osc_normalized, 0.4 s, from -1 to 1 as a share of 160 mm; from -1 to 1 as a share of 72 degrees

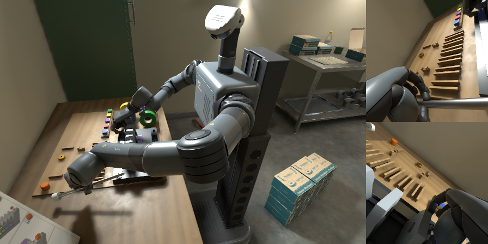R 486 -154 39, 5 1 -100, 100 -6 5, 7, tips 17 29 108, 25 60 110, 6 45 63, -14 43 56. L 612 172 49, 2 -4 -100, -62 78 -4, 0, tips 12 -34 106, 24 -51 108, 6 -44 66, -13 -41 58. Base. Camera 394 718 673, -20 -80 -56, -97 23 2

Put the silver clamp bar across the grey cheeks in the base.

[0.000, 0.000, 0.000, 0.000, 0.000, 0.000, 1.00, 0.000, 0.000, 0.000, 0.000, 0.000, 0.000, 0.000, 0.000, 0.000, 0.000, 0.000, 0.000, 0.038, -0.031, 0.051, 0.011, -0.002, 0.045, 1.00, 0.009, -0.004, -0.006, 0.000, 0.000, 0.000, 0.000, -0.007, -0.009, -0.001, -0.007, -0.007, 0.000, 0.000, 0.000]
